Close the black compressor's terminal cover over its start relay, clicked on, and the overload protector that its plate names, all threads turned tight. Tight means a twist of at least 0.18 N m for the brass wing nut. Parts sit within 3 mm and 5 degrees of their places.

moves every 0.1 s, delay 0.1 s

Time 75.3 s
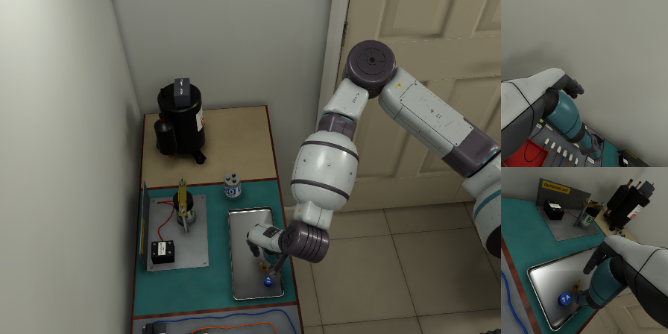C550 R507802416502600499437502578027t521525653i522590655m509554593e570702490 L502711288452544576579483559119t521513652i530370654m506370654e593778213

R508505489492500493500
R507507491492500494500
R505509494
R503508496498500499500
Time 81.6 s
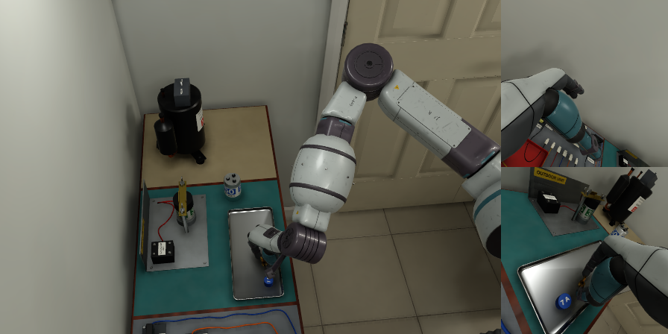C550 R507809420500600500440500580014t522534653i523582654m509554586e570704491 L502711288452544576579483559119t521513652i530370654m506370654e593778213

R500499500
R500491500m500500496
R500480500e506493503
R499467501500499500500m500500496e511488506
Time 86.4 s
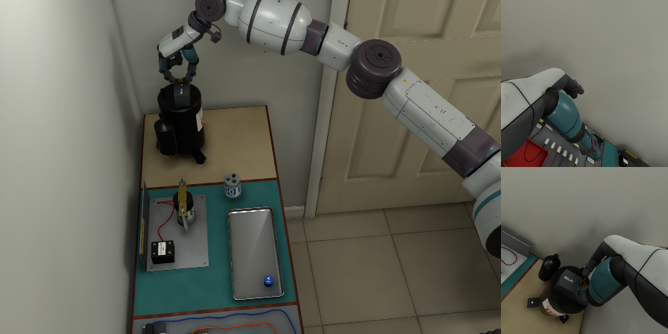C550 R447742533500600500400500492015t522534653i523582654m509556578e575707497 L502711288452544576579483559119t521513652i530370654m506370654e593778213

R500503500
R500503500
R500502500500502500500
R500501500500513500500
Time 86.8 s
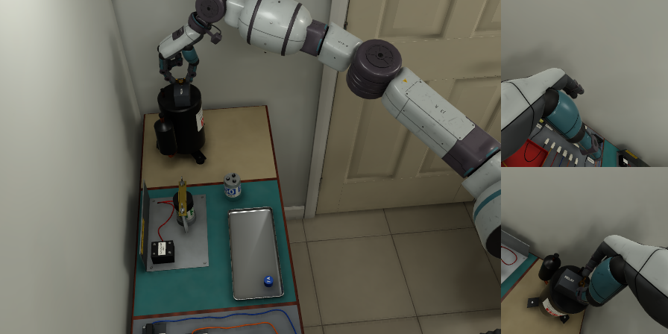C550 R447743533500600500400500495016t521533653i523582654m509556578e576707498 L502711288452544576579483559119t521513652i530370654m506370654e593778213

R500501501500524500500
R501501501500532500500
R501501501500535500500e513486505
R500501500500537501500
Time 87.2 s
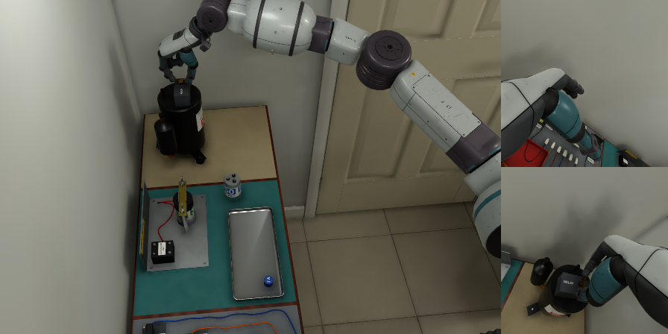C550 R447742533500600500406501534015t521534653i523582654m509556578e582702501 L502711288452544576579483559119t521513652i530370654m506370654e593778213

R500501500501540500500
R500501501501542500500
R500501500501540500500
R500501500501537499500i501492498
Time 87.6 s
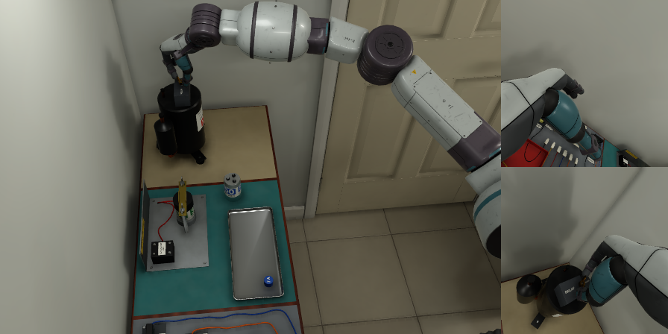C550 R447743533499600499446500584015t521534653i523582654m509556578e578696495 L502711288452544576579483560119t521513652i530370654m506370654e593778213

R500501501501527499500t500504499i500496499
Rt499500500i500500501
Rt500499500i500501500
Ri500501500
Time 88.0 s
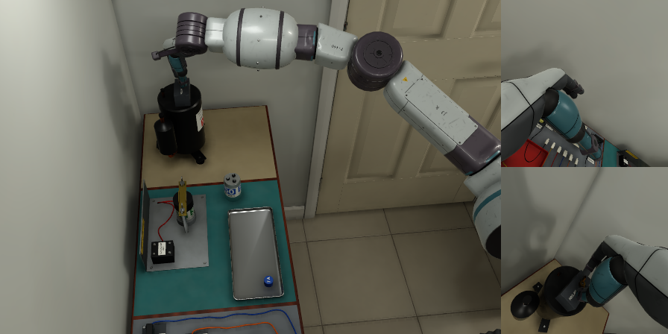C550 R448743533500600500461500592018t521532653i523583655m509556578e573695489 L502711288452544576579483559119t521513652i530370654m506370654e593778213

Rt501499500i500501499
Rt500499500i500502500
Rt500496500i499504500
Ri499503500
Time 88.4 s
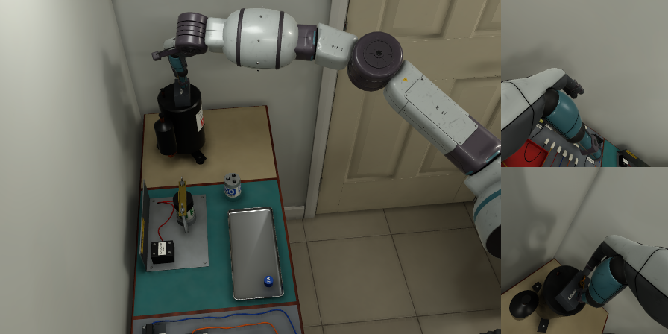C550 R447743533500600500461500592020t521530653i523585655m509556578e572695489 L502711288452544576579483559119t521513652i530370654m506370654e593778213

Rm500500502
Ri500501500m500499507
R498500498500494500500
R494499497500484500500i500501500m500500507
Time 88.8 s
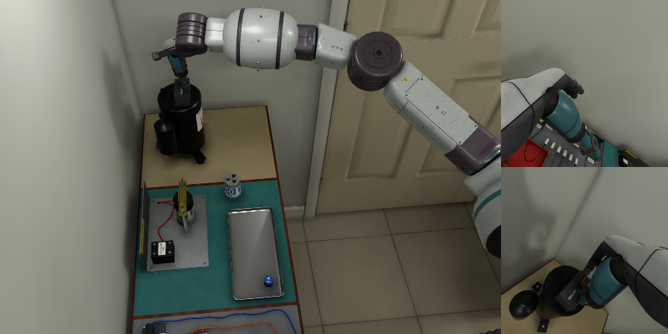C550 R447743533500600501455500589024t521528653i522587654m509555584e573695489 L502711288452544576579483559119t521513652i530370654m506370654e593778213

R495499494500482500500m499500507
R500500489500486500500m499500506
R503501489500492500500m500500503
R502500494m500500502
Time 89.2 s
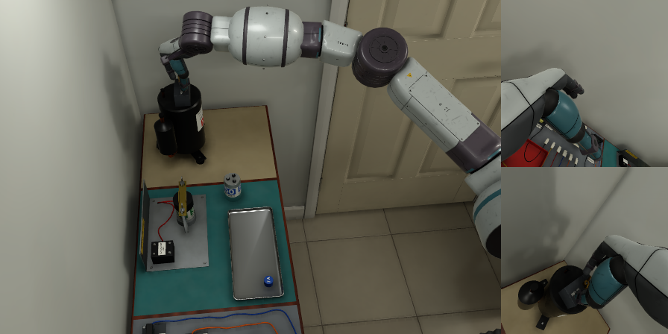C550 R446743529500600501440499580024t521527653i522588654m508555590e577695494 L502711288452544576579483559119t521513652i530370654m506370654e593778213

R500499499499499501500m500500502
hold
Rm500499502
R503501502500498499500
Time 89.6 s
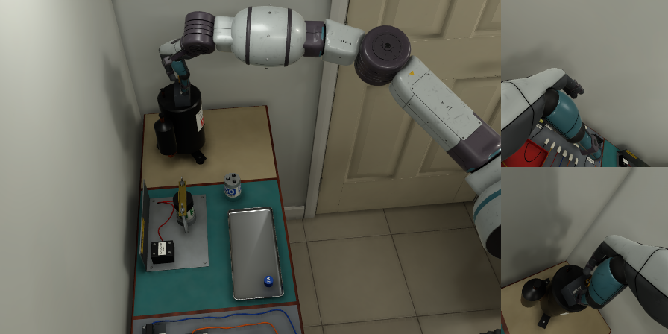C550 R446743529500600500440500580024t521527653i522588654m508555592e578695494 L502711288452544576579483559119t521513652i530370654m506370654e593778213

R506501505499496499500
R512501509499494500500
R518500511500494500500
R522500506500494500500
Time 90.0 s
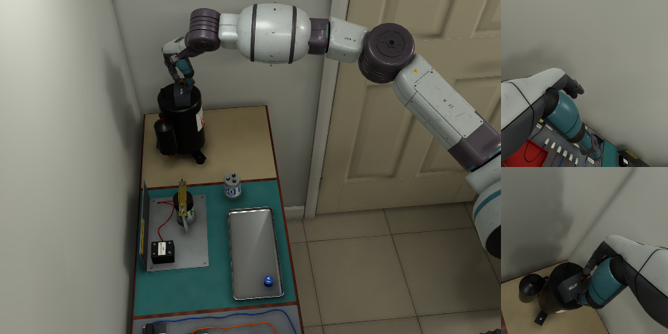C550 R451743532500600500434500575024t521527653i523589655m508554593e583695499 L501711288452544576579483559119t521513652i530370654m506370654e593778213

R522500496499493500500
R516500486499493500500
R506500480500494500500
R494500481500494500500i500497500
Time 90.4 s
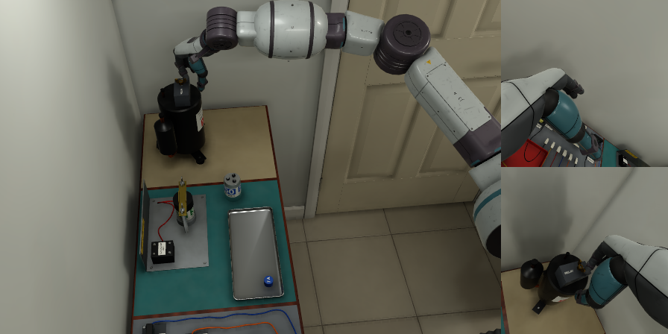C550 R457743528500600500427500568025t521527653i522591655m509554593e592695506 L502710288452544576579483559119t521513652i530370654m506370654e593778213

R485500485500493499500i500496500
R479501494499493499500i500497500
R477502505499493500500
R485502517500493500500i499502500
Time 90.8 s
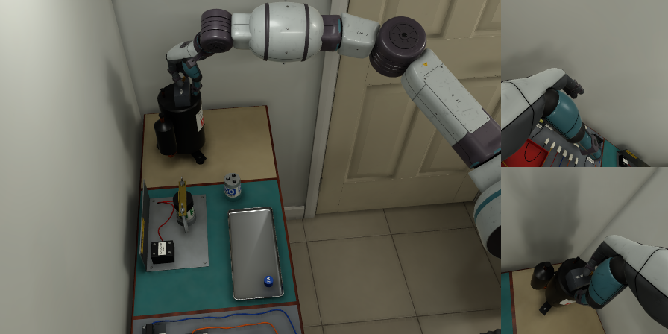C550 R450743525500600499421501561021t521527653i523584654m509554593e586696502 L502711287452544576579483560119t521513652i530370654m506370654e593778213

R496502524500493500500
R508500524500494501500i499504501
R518500519500494501500i499504501
R522500508500494500500i499504500
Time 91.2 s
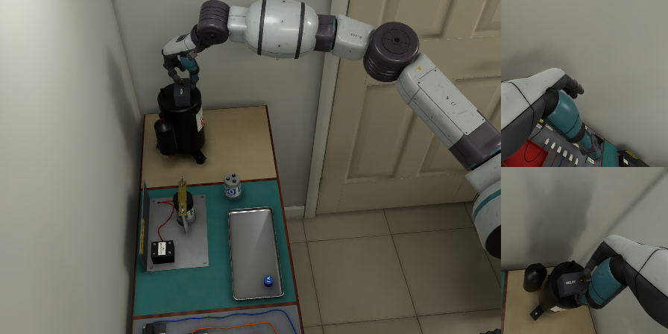C550 R453743534500600500414500552024t521527653i522589655m509554593e588699504 L502711288452544576579483559119t521513652i530370654m506370654e593778213

R522500497500493500500
R516500487500493500500
R507499481499494500500i500497500e510504508
R495500480499494500500i500495500
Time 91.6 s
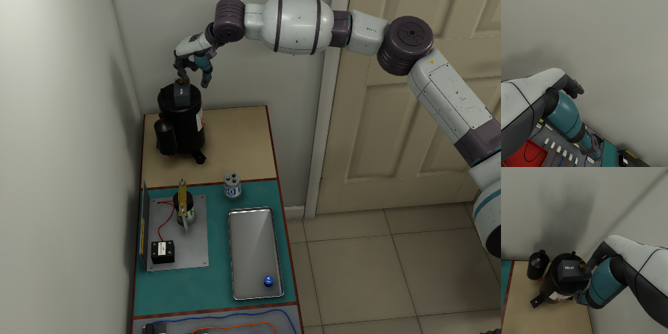C550 R459743530500600500410500544025t521527653i522591655m509554593e596700510 L502710288452544576579483559119t521513652i530370654m506370654e593778213

R484500484500493500500i500495500
R478501493500493499500i500496499
R477502504500493499500
R484503516499493500500i499502500
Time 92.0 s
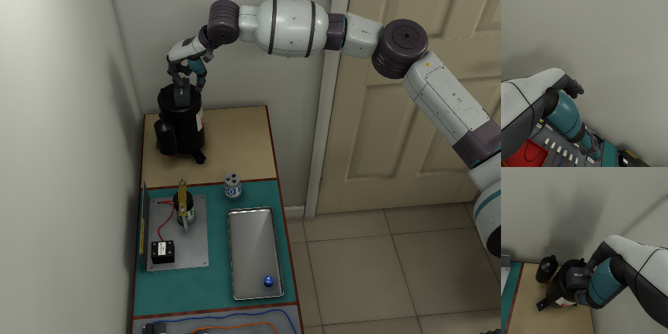C550 R450743528501600500406501534021t521527653i523584654m509554593e589700505 L502711287452544576578483560119t521513652i530370654m506370654e593778213

R495502524499493500500i499504501
R507500525500494501500i499505501
R516500519500494501500
R521499508500494500500i499503500
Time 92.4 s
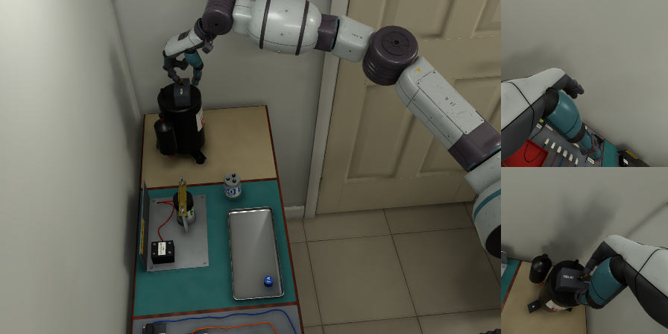C550 R454744536500600499403500525025t521527653i522591655m509554593e588703506 L502711288452544576579483559119t521513652i530370654m506370654e593778213

R522499497500494500500
R516499486500493500500i500498499
R507500481500493500500i500496499
R495500480500493500500i500494499
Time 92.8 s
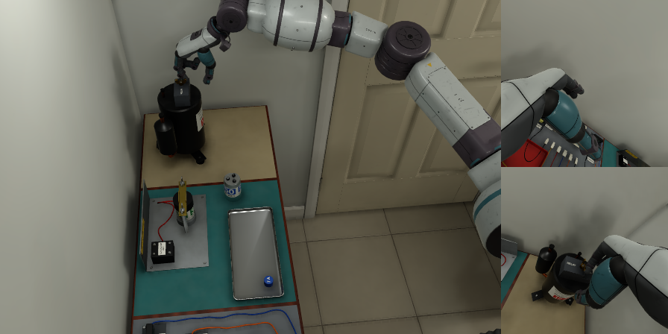C550 R459743532500600500401500516025t521527653i522590654m509554593e596704512 L502710288452544576579483559119t521513652i530370654m506370654e593778213

R483501483499493499500i500496500
R477501493499493499500i500497500
R476502505500493500500i499501501
R484503516500493500500i499503501
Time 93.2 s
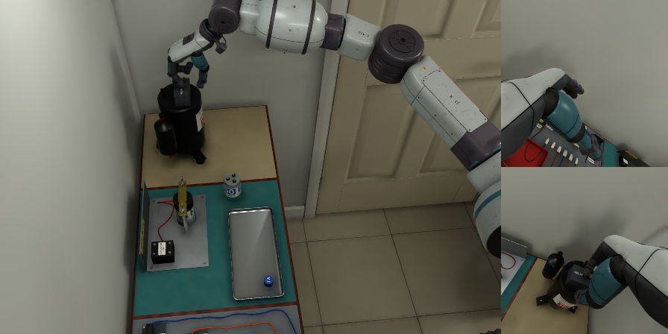C550 R451744530500600500400500506022t521527653i523585654m509554593e587705506 L502711287452544576579483560119t521513652i530370654m506370654e593778213

R494502523500494500500i499504501
R505500524500494500500i499504500
R515500519500494500500i499503500
R521500508500494500500
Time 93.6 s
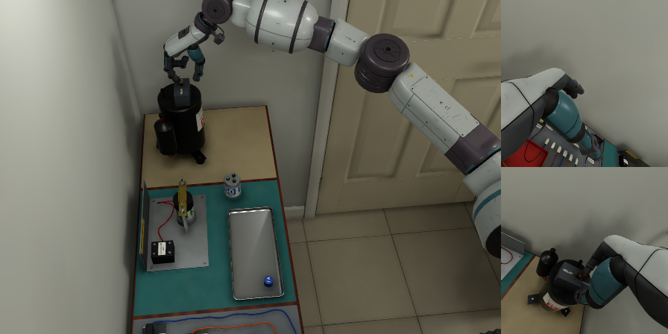C550 R453744538500600499400500498025t521527653i522590655m509554593e582707503 L501711288452544576579483560119t521513652i530370654m506370654e593778213

R522500497500494500500
R516499487500493500500
R506499480500493500500i500496499
R494500479500493500500
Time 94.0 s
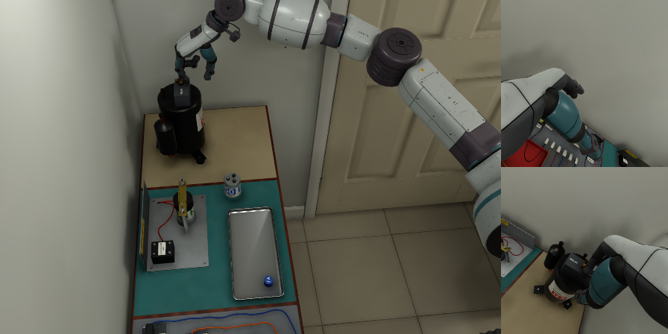C550 R459744534500600500401500487024t521527653i522588655m509554593e591707510 L502710288452544576579483559119t521513652i530370654m506370654e593778213

R483500482500493500500i500497499
R479501492499493499500
R480502502499493499500
R487503506500495500500i499504501
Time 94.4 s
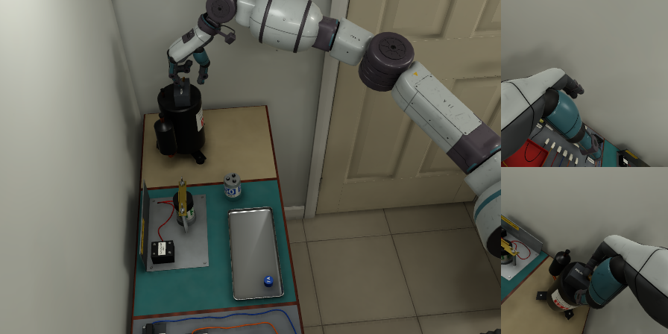C550 R453744531500600499402500478022t521527653i523585654m509554593e580708502 L502711288452544576579483560119t521513652i530370654m506370654e593778213

R494502504
Ri499504501
Ri499504501
R499500501
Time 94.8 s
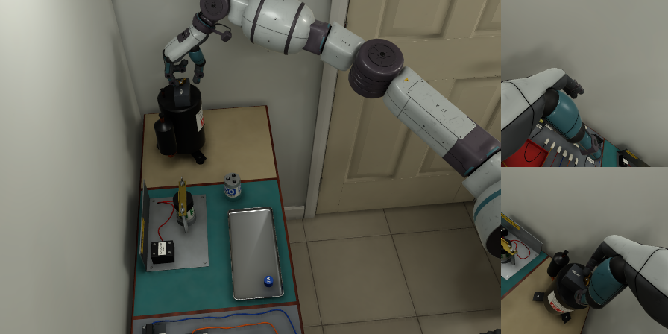C550 R451744532500600500403500476024t521527653i522588655m509554593e577709499 L502711288452544576579483560119t521513652i530370654m506370654e593778213

hold
Ri499502500
hold
R500500500500501500500
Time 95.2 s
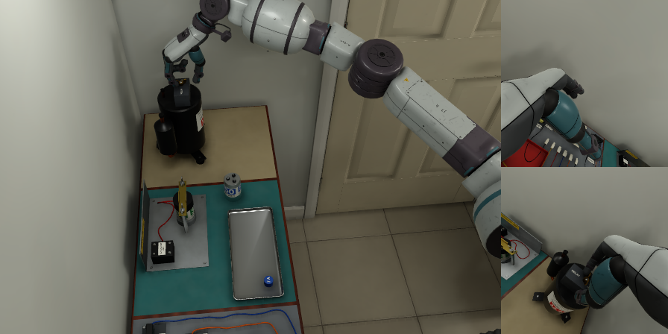C550 R451744532500600500403500477024t521527653i522589655m509554593e577709499 L502711288452544576579483559119t521513652i530370654m506370654e593778213

R500500500500512499500
R501501499500525500500
R501501498500527501500
R501500498500523501500
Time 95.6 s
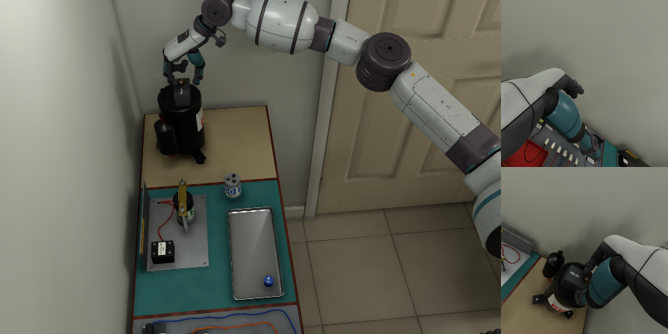C550 R451744531500600499400500503025t521527653i522591655m509554593e585705505 L502711288452544576579483559119t521513652i530370654m506370654e593778213

R499501499500520500500i500499500
R498501499500519500500
R499501499501518500500i500498500
R499500500501518500500e500494498
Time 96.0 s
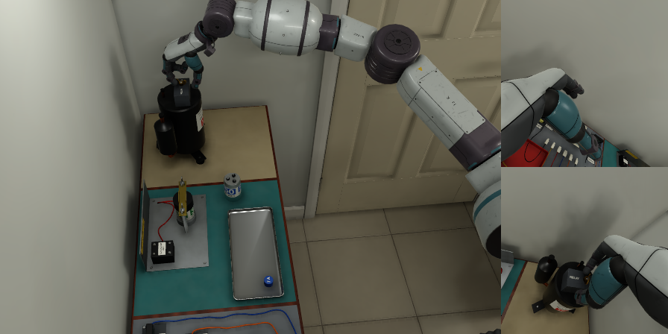C550 R451744530500600500406500534025t521527653i522590655m509554593e588701505 L502711288452544576579483559119t521513652i530370654m506370654e593778213

R499500500500519500500i499498499
R499501500500519500500
R499500501501518499500i499497499
R500500501501518499500
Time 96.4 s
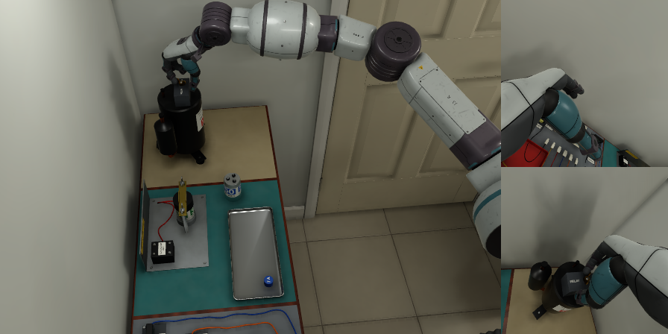C550 R449744530500600500418500557024t521527653i523589655m509554593e586698503 L502711288452544576579483560119t521513652i530370654m506370654e593778213

R501500501500519500500
R501500502500519500500
R502500503500519499500i498497500
R502500502501519499500
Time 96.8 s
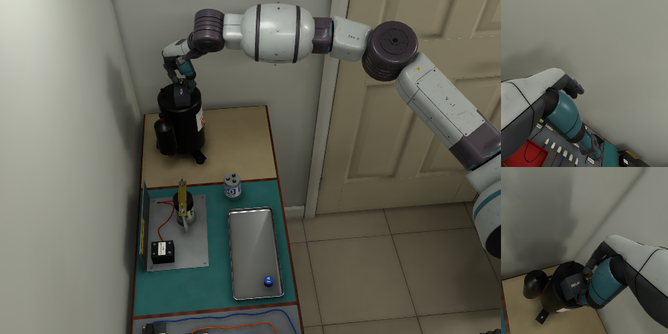C550 R449744529499600499436500577024t521527653i523589655m509554593e582695498 L501711288452544576579483560119t521513652i530370654m506370654e593778213

R503500502501520499500
R504500503501520499500
R504500504500520499500i498496499
R505500503500519499500
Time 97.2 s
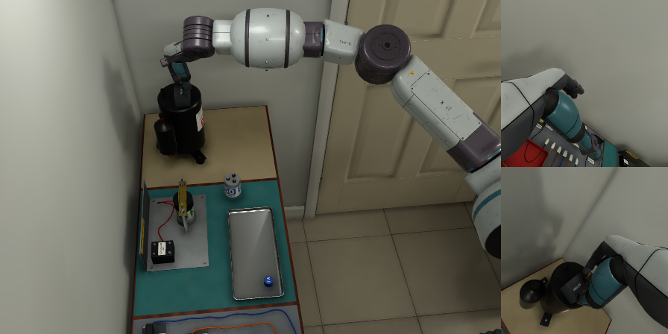C550 R448744529499600499455500589024t521527653i523589655m509554593e576693492 L501711288452544576578483560119t521513652i530370654m506370654e593778213

R506500502500514499500i497496499
hold
Ri497495499
hold
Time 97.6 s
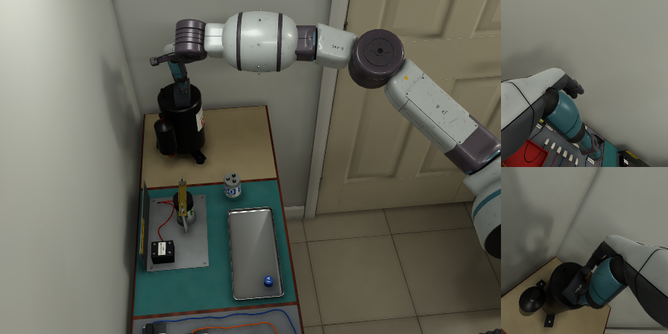C550 R447744529499600500465500594024t521527653i523589655m509554593e574693489 L501711288452544576579483560119t521513652i530370654m506370654e593778213

hold
R503501501500502499500i496495499
R498502499500500499500
R498499499499500500500
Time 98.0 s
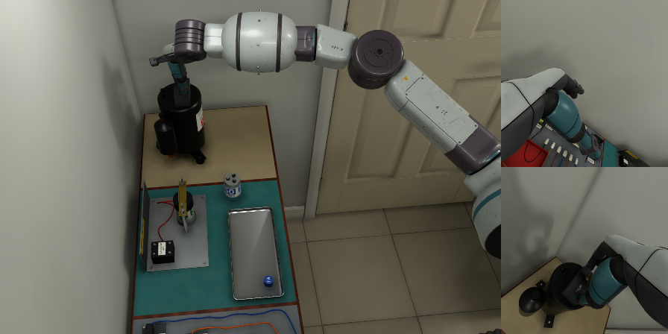C550 R447744529499600500464500593023t521527653i522588655m509554593e572694488 L501711288452544576579483559119t521513652i530370654m506370654e593778213

R499495500i497496499
R500488500
R501480498500500499500i497499499
R506474495500493499500t500497500i496504499
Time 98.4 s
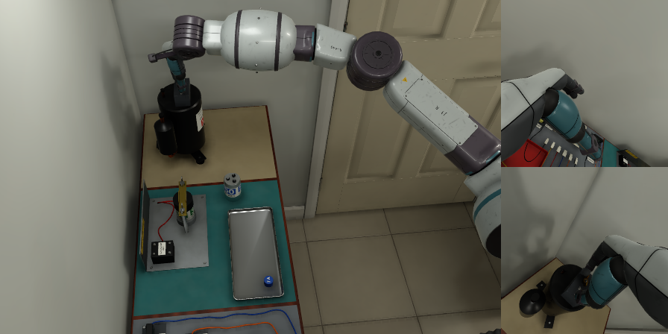C550 R447738529500600499463501593022t521527653i522585654m509554593e572692486 L502711288452544576579483559119t521513652i530370654m506370654e593778213

R510471493500485500500t500493500i497510500
R516472493500478500500t500490500i498513500
R519476492500474500500t500489500i499513500
R519482490500474500500t500491500i500509500
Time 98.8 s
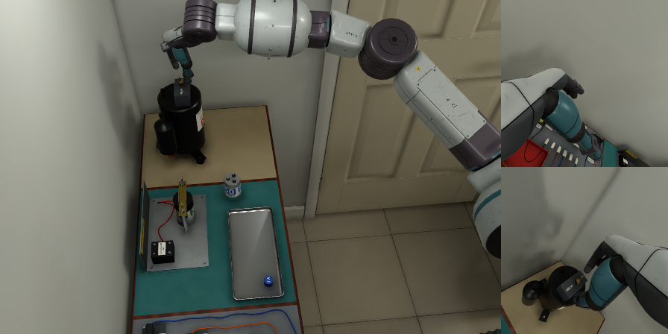C550 R453727525500600500435500576040t521517653i521600654m509554593e583687495 L502711288452544576579483559119t521513652i530370654m506370654e593778213

R519485489499476500500
R519488488499480499500
R519490489499485499500i500501500
R516493491499492500500
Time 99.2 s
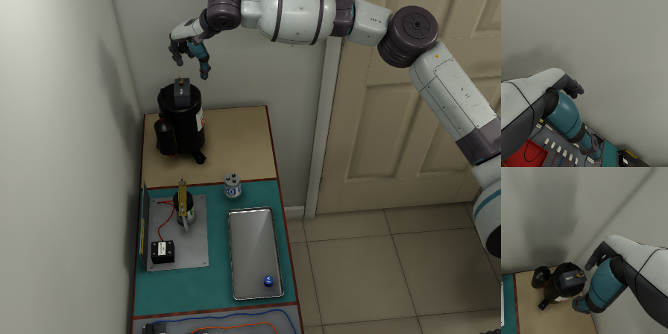C550 R460723521500600500419500558045t521513653i521603655m508554593e595688504 L502711288452544576579483559119t521513652i530370654m506370654e593778213

R512496494499497500500
R507498497
hold
hold
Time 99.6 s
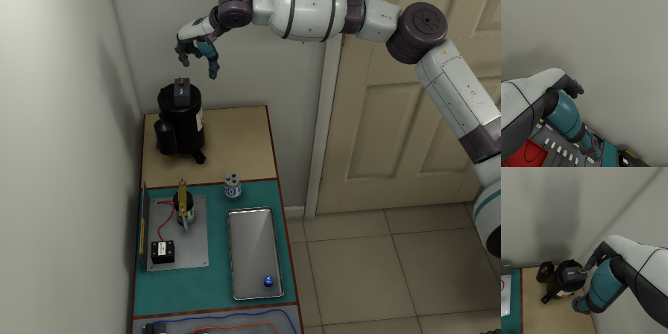C550 R464722519500600500417500556046t521512653i521603655m508554593e599688507 L502711288452544576579483559119t521513652i530370654m506370654e593778213

hold
hold
hold
hold
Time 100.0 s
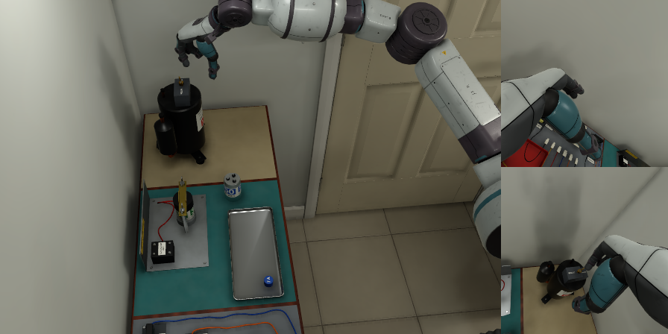C550 R464722519500600499417501556046t521512653i521603655m508554593e599688506 L502711288452544576579483559119t521513652i530370654m506370654e593778213

hold
hold
hold
hold
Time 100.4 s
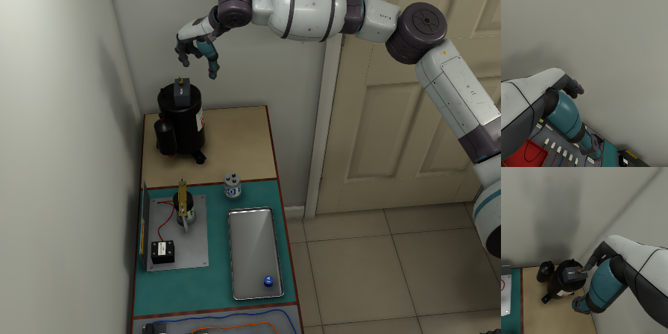C550 R464722519500600499417501556046t521512653i521603655m508554593e599688506 L502711288452544576579483559119t521513652i530370654m506370654e593778213

done
